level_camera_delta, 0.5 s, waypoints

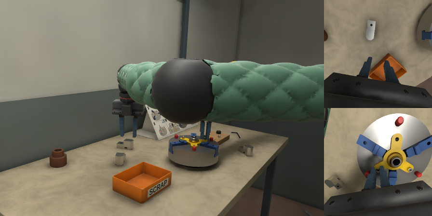R 198 345 1092, 0 100 -1, -99 0 -13, 12. L -109 300 941, 0 100 0, 99 0 -11, 35. Base. Camera 451, 1 21 98, 100 -5 0

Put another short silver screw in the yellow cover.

R500501501500576500515 L500500500 B500500500
